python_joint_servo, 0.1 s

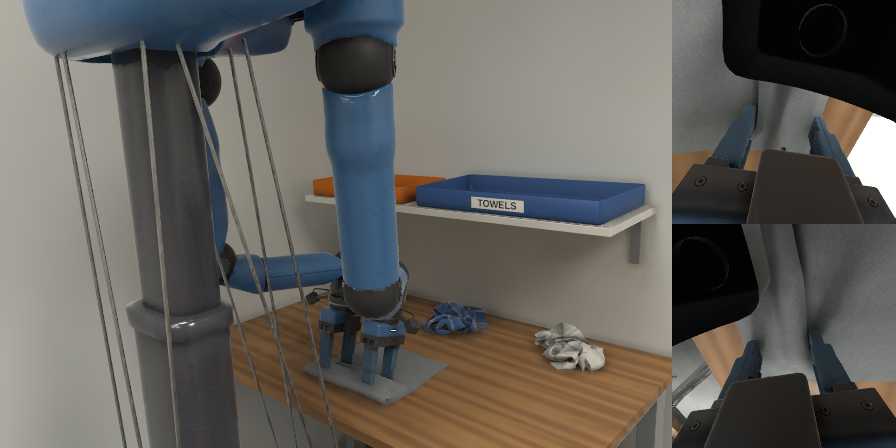R joints -34 4 79 8 -96 -56, 335 -5 27, -25 0 -97, 97 0 -25, 55. L joints -17 -5 90 4 -99 -72, 331 120 30, -25 0 -97, -97 0 25, 62. Torso joints 770. Camera -565 -805 623, 69 69 -20, 70 -71 -5
right.servo_j([-0.595, 0.076, 1.385, 0.144, -1.673, -0.976])
right.gripper.move(0.055)
left.servo_j([-0.304, -0.084, 1.572, 0.072, -1.726, -1.262])
left.gripper.move(0.062)
torso.move(0.770)

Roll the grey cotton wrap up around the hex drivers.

right.servo_j([-0.595, 0.075, 1.386, 0.145, -1.673, -0.976])
left.servo_j([-0.301, -0.066, 1.544, 0.075, -1.726, -1.266])
left.gripper.move(0.055)
